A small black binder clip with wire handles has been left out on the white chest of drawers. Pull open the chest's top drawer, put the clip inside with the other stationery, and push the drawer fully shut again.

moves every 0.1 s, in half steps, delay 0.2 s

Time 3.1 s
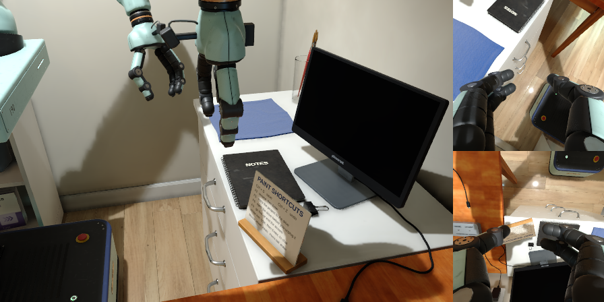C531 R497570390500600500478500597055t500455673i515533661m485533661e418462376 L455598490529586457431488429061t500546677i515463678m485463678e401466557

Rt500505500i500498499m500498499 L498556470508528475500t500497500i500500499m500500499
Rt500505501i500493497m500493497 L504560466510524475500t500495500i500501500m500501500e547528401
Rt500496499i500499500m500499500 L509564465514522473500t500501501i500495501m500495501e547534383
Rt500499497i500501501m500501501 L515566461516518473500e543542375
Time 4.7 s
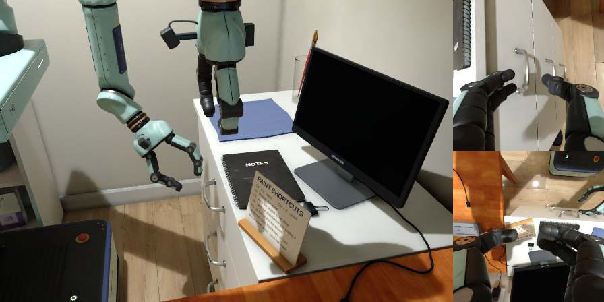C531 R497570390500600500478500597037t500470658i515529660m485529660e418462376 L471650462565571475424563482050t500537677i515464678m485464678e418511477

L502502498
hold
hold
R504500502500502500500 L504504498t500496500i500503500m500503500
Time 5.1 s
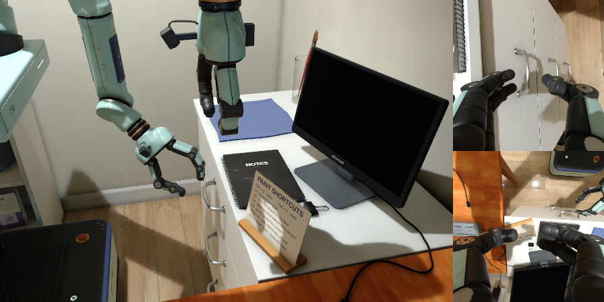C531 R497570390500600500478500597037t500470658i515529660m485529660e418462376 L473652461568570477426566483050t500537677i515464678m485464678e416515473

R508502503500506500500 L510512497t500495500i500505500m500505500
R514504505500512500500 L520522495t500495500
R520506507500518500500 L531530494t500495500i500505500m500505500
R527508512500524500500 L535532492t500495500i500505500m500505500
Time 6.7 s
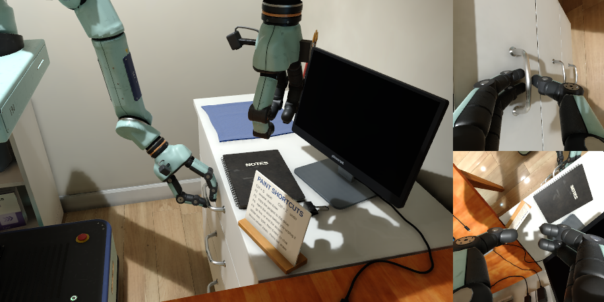C531 R520577398499600500545500589037t500470658i515529660m485529660e437477388 L484663458568570477427566483007t500515677i515485678m485486678e418528474

R537516515500530500500 L490500497t500495500i500502500m500505500
R535518513500530498500 L484500497t500496498i500505498m500503499
R533518512500530498500 L474500494t500487493i500514493m500509495e491498485
R533518512500532498500 L465500491t500478487i500526487m500517491e486498477
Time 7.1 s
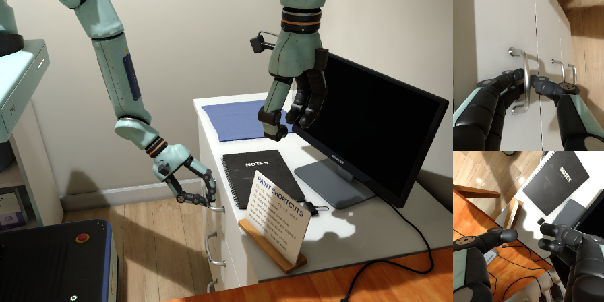C531 R528580401499600500564500577037t500470658i515529660m485529660e443485393 L484663458568570477427566483000t500510677i515485680m485492678e418528474

R533522512498532500500 L453500489t500475484i500531484m500521488e484496475
R533526512500530500500 L441498488t500476486m500519490
R533530514500530498500 L435496485t500476486i500530485
R531540510500530498500 L429494485i500527487
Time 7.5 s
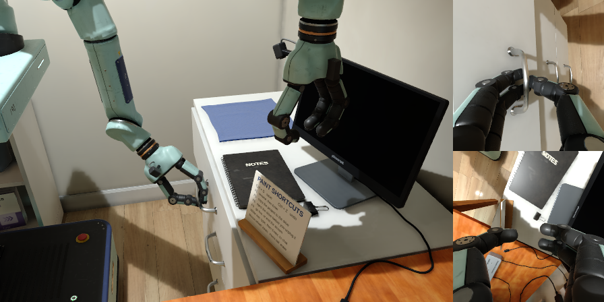C531 R536585404499600500581501559037t500470658i515529660m485529660e449494398 L477664456568570477426565482000t500507674i515486678m485496675e416527471

R527550510500530498500 L423492482m500516492
R522568508500528500500 L419492482
R516580505498522498500 L417492482e469496462
R510584503498516498500 L419492482
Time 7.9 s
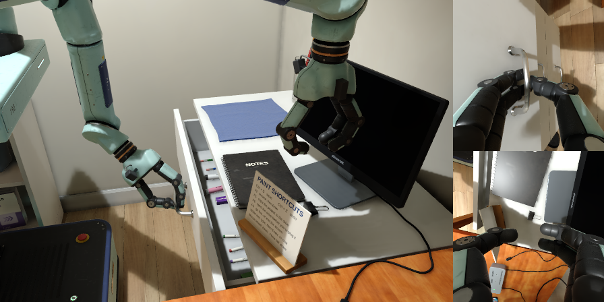C531 R542595406499600500592500539037t500470658i515529660m485529660e454509404 L462664453568570478426565482000t500506674i515490678m485498675e412527465

R506578502500512498500 L423492482
R504568502500508498500 L433494485
R502558500 L443494488
R502544498 L453492489
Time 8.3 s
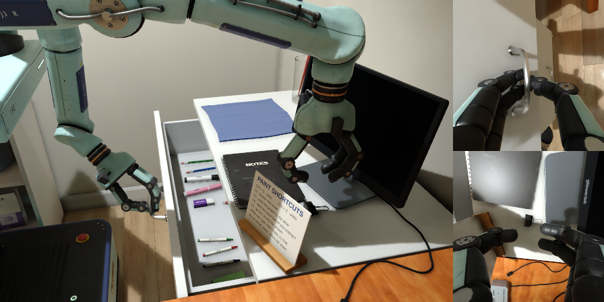C531 R544613407499600500596501528037t500470658i515529660m485529660e457525407 L446664450568570478426565482000t500506674i515491678m485498675e406527458

R502536500 L463492491
R502522502 L474492494
R500514502500500500500 L482492497
Li500524487
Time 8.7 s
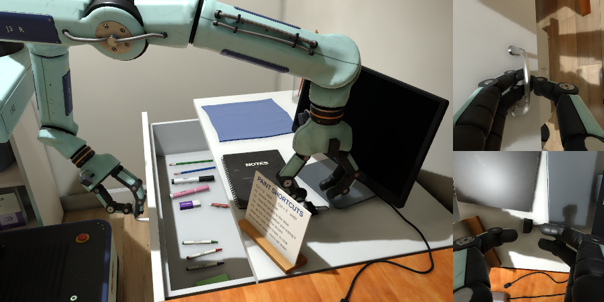C531 R544622407500600500596500528037t500470658i515529660m485529660e457534408 L437664448568570478426565482000t500506674i515491677m485498675e403528454

hold
hold
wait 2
R498504500500502500500
R494512500500504500500
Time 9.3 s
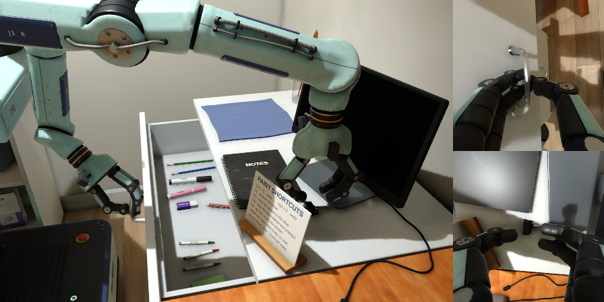C531 R544623407500600500596500528037t500470658i515529660m485529660e457537409 L436664447568570478427565482000t500506674i515491677m485498675e402528453

R494522498500504500500
R494528498500504498500 Lt500477487
R496530500
R498522500500502500500
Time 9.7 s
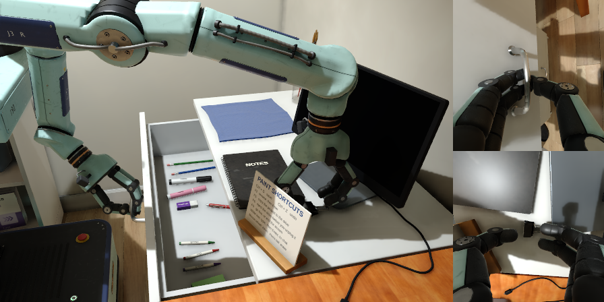C531 R544627407500600500597500525037t500470658i515529660m485529660e457537408 L436664447568570478427565482000t500506674i515491677m485498675e402528453

R500514500
R498508500
R498502500
hold
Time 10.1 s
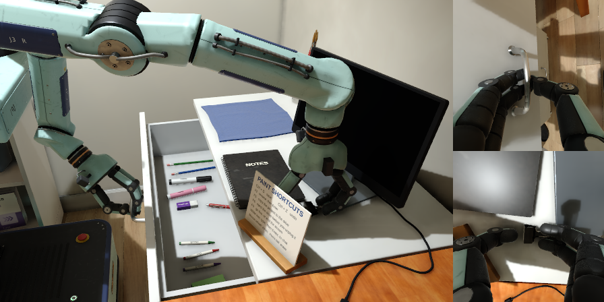C531 R543631407500600500597500524037t500470658i515529660m485529660e457541409 L436664447568570478426565482000t500507674i515491677m485498675e402528453

R500500500
hold
hold
Li500525486
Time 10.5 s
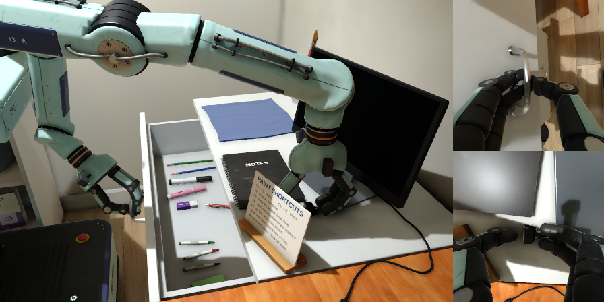C531 R543632407500600500597500524037t500470658i515529660m485529660e457541409 L436664447568570478427565482000t500507674i515491677m485498675e402528453

Rt500501500i500499500m500499500
Rt500505500i500495500m500495500
hold
Ri500496500m500496500
Rt500502500i500496500m500496500
Rt500502500i500496500m500496500
Rt500503500i500496500m500496500
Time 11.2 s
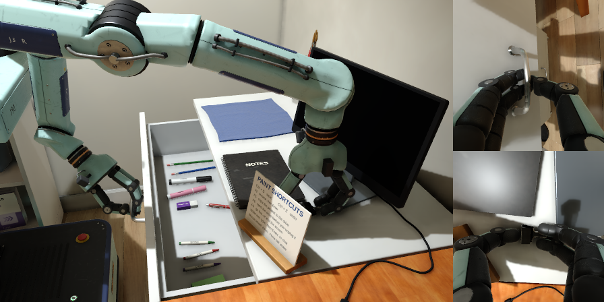C531 R543632407500600500597500524028t500474658i515524659m485524660e457541409 L436664447568570478427565482000t500507674i515491677m485498675e402528453

Rt500498500i500496500m500496500
Ri500496501m500496501
Ri500496501m500496501
Ri500496500m500496500
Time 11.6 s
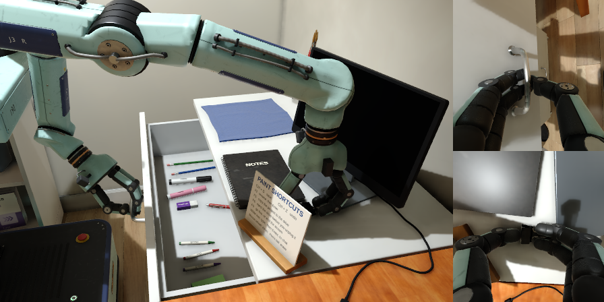C531 R543632407500600500597500524022t500476659i515520659m485520659e457541409 L436664447568570478427565482000t500507674i515492677m485498675e402528453

Ri500495500m500495500
Ri500495500m500495500
Ri500495500m500495500
Ri500495500m500495500
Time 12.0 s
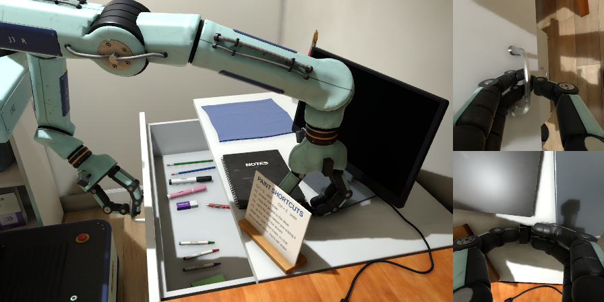C531 R543631407500600500597500524021t500472659i515516660m485516660e457541409 L436664447568570478427565482000t500507674i515492677m485498675e402528453

Ri500495500m500495500
Rt500505500i500499500m500501500 Lt500477488
Rt500508498i500499499m500499499
Rt500511497i500497498m500497498
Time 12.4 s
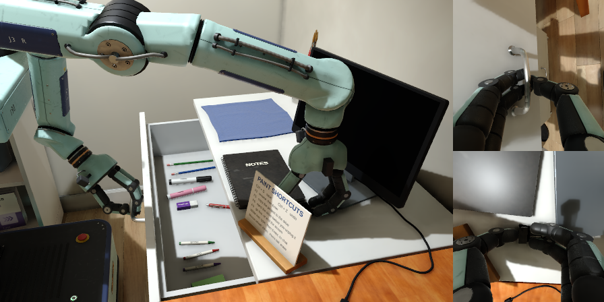C531 R543631407500600500597500524017t500471659i515511660m485510660e457541409 L436664447568570478427565482000t500507674i515492677m485498675e402528453

Rt500511496i500494497m500494497 Lt500477487i500526485m500516491
Ri500493496
R498496500t500509496
R498488500
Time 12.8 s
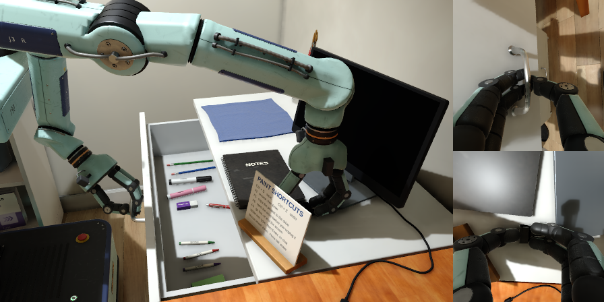C531 R543631407500600500597500524015t500475659i515512660m485512660e457541409 L436664447568570478427565482000t500507675i515492677m485498675e402528453

R498472502
R496458506500498500500
R489446515500492500500
R482442531500484500500
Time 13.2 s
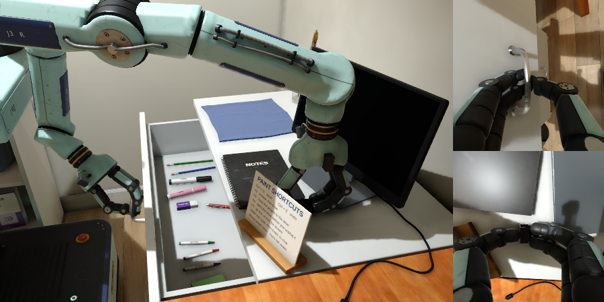C531 R543627407500600500597500524015t500475659i515512660m485512661e457537408 L436664447568570478427565482000t500507675i515492677m485498675e402528453

R472446548500478500500
R461458561500470500500e488412495
R455464565500466500500e484420495
R453466563502464500500e486430501
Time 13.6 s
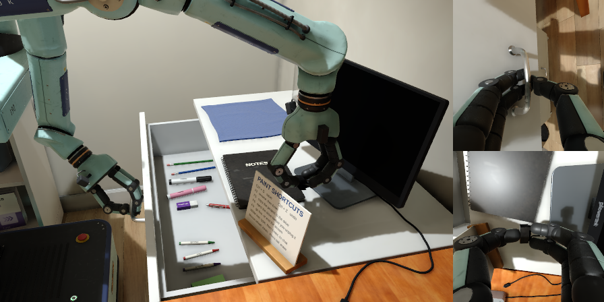C531 R539617415500600500593500537015t500475659i515512660m485512661e456517406 L436664447568570478427565482000t500507675i515492677m485498675e402528453

R450472556502464502500
R446478548500464502500
R445486538500464502500
R443490534500464500500
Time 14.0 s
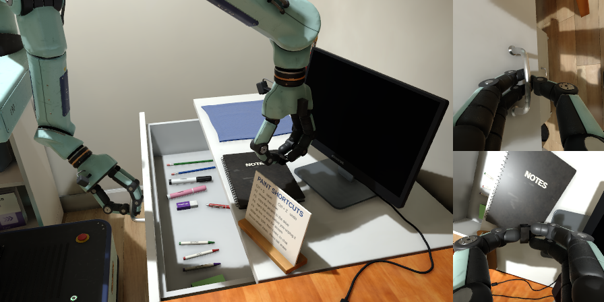C531 R528610427500600500580499561015t500475659i515512660m485512661e452501406 L436664447568570478427565482000t500507675i515492677m485498675e402528453

R440494528500464500500
R438496524500464502500
R439500518500466502500m500493496
R437502515500466502500
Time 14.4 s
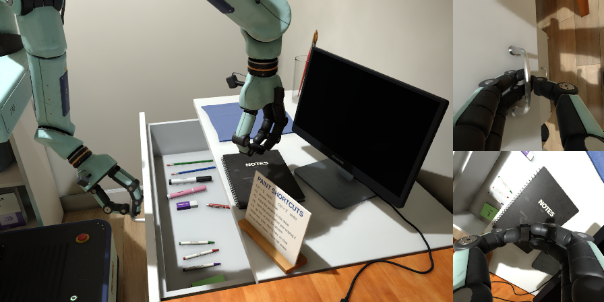C531 R515609434501600500560500580015t500475659i515512660m485512661e448490405 L436664447568570478427565482000t500507675i515492677m485498675e402528453

R435502513500464502500
R435504511502464500500
R437506509502464500500
R437508509500464502500
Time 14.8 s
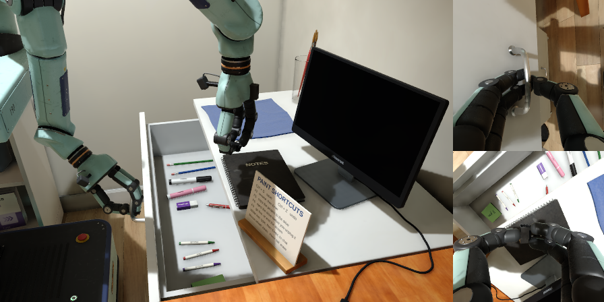C531 R502609437500600500537500593015t500475659i515512660m485512661e444483403 L436664447568570478427565482000t500507675i515492677m485498675e402528453

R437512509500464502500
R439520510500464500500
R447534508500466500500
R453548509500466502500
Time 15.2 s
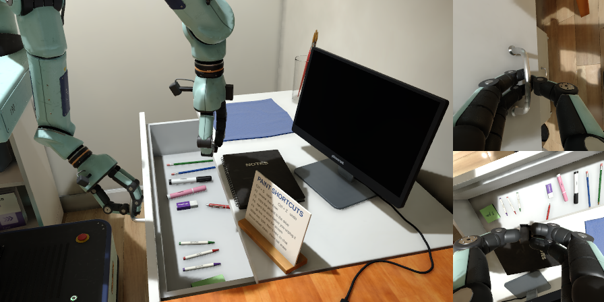C531 R488612439500600500510500600015t500475659i515512660m485512661e441478401 L436664447568570478427565482000t500507675i515492677m485498675e402528453

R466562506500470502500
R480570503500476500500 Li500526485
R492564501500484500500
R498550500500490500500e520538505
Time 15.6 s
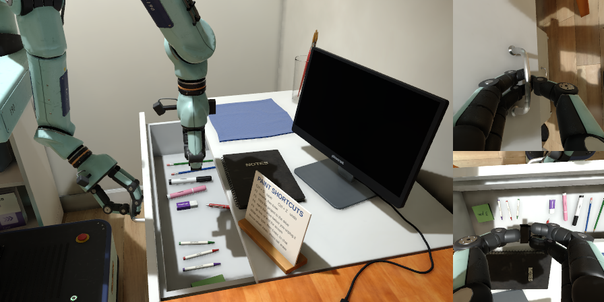C531 R480624440499600500486500599015t500475659i515512660m485512661e443481402 L436664447568570478427565482000t500507675i515492677m485498675e402528453

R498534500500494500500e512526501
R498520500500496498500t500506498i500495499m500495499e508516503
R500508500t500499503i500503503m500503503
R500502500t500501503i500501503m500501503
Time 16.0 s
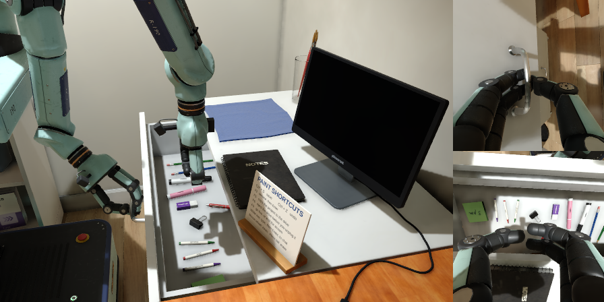C531 R479634440499600500479500598001t500483656i515506657m485506657e447489404 L436664447568570478427565482000t500507675i515492677m485498675e402528453

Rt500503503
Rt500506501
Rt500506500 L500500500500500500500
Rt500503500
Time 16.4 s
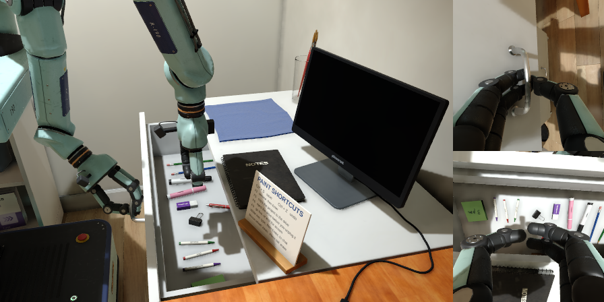C531 R479634440500600500478500598000t500486659i515507660m485507660e448490404 L436664447568570478427565482000t500507675i515492677m485498675e402528453

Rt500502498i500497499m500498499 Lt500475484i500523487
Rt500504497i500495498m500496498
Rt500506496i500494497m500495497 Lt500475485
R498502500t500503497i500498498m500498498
